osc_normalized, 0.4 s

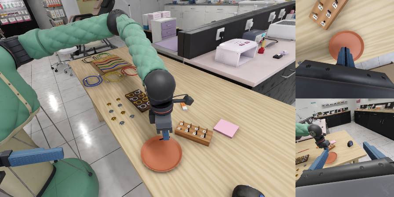R 690 -365 302, 89 40 -22, 43 -90 8, 110. L 841 -79 86, 6 1 -100, 9 -100 0, 4. Camera 865 -446 511, -16 80 -57, 99 13 -10

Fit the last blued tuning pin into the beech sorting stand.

[0.003, 0.004, -0.001, 0.000, 0.000, 0.001, -1.00, 0.090, 0.162, 0.002, 0.140, -0.603, 0.341, 1.00]
